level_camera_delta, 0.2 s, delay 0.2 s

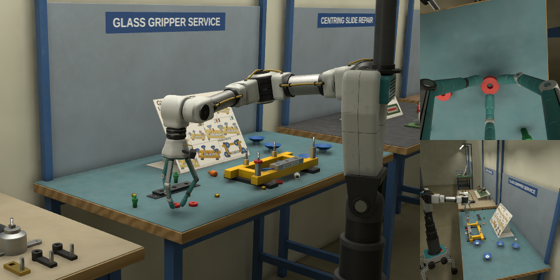R -94 587 1803, 0 100 0, -99 0 -16, 26, tips 0 -19 199, 16 10 199, -17 10 199. Base. Camera 618, 0 21 98, 100 -2 0

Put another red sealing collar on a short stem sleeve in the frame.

R549473590500500500485t500505499i492495498m508496497 B500500500
